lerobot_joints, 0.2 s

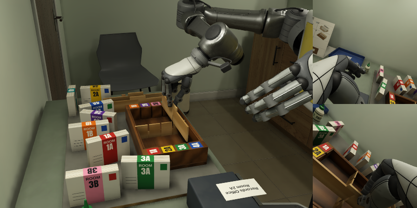R joints 90 38 -84 131 46 -96 98, 548 16 127, 14 -16 -98, 97 23 10, 0, tips 17 42 134, 18 55 136, 7 48 68, -11 46 60. L joints 56 146 -52 144 -79 23 -82, 392 324 290, 45 -59 -67, -73 -68 10, 104, tips 9 10 133, 25 -112 135, 6 -113 135, -11 -113 131. Torso joints 606. Base. Camera 598 803 484, 0 -91 -42, -100 0 0
{"right_j1.pos": 89.6, "right_j2.pos": 37.5, "right_j3.pos": -84.4, "right_j4.pos": 131.5, "right_j5.pos": 46.1, "right_j6.pos": -95.5, "right_j7.pos": 97.7, "right_grip.pos": 0, "right_thumb_x.pos": 17.1, "right_thumb_y.pos": 41.6, "right_thumb_z.pos": 134.1, "right_index_x.pos": 18.0, "right_index_y.pos": 55.2, "right_index_z.pos": 135.6, "right_middle_x.pos": 7.1, "right_middle_y.pos": 48.3, "right_middle_z.pos": 67.9, "right_ring_x.pos": -10.9, "right_ring_y.pos": 46.3, "right_ring_z.pos": 59.9, "left_j1.pos": 56.2, "left_j2.pos": 145.7, "left_j3.pos": -52.3, "left_j4.pos": 143.9, "left_j5.pos": -79.3, "left_j6.pos": 23.2, "left_j7.pos": -82.3, "left_grip.pos": 100, "left_thumb_x.pos": 8.8, "left_thumb_y.pos": 9.9, "left_thumb_z.pos": 133.1, "left_index_x.pos": 24.9, "left_index_y.pos": -112.4, "left_index_z.pos": 134.9, "left_middle_x.pos": 6.5, "left_middle_y.pos": -112.6, "left_middle_z.pos": 135.3, "left_ring_x.pos": -11.4, "left_ring_y.pos": -113.2, "left_ring_z.pos": 131.3, "t1.pos": 605.8, "forward.pos": 0.0, "left.pos": 0.0, "turn_left.pos": 0.0}

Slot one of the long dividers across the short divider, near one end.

{"right_j1.pos": 89.2, "right_j2.pos": 37.5, "right_j3.pos": -84.8, "right_j4.pos": 131.5, "right_j5.pos": 45.4, "right_j6.pos": -95.5, "right_j7.pos": 97.8, "right_grip.pos": 0, "right_thumb_x.pos": 20.5, "right_thumb_y.pos": 71.1, "right_thumb_z.pos": 120.3, "right_index_x.pos": 24.1, "right_index_y.pos": 25.4, "right_index_z.pos": 119.7, "right_middle_x.pos": 7.1, "right_middle_y.pos": 47.6, "right_middle_z.pos": 68.3, "right_ring_x.pos": -10.9, "right_ring_y.pos": 46.2, "right_ring_z.pos": 60.2, "left_j1.pos": 56.2, "left_j2.pos": 145.7, "left_j3.pos": -52.3, "left_j4.pos": 143.9, "left_j5.pos": -79.2, "left_j6.pos": 23.2, "left_j7.pos": -82.3, "left_grip.pos": 100, "left_thumb_x.pos": 8.8, "left_thumb_y.pos": 9.9, "left_thumb_z.pos": 133.1, "left_index_x.pos": 24.9, "left_index_y.pos": -112.5, "left_index_z.pos": 134.8, "left_middle_x.pos": 6.5, "left_middle_y.pos": -112.5, "left_middle_z.pos": 135.3, "left_ring_x.pos": -11.4, "left_ring_y.pos": -113.3, "left_ring_z.pos": 131.3, "t1.pos": 605.8, "forward.pos": 0.0, "left.pos": 0.0, "turn_left.pos": 0.0}
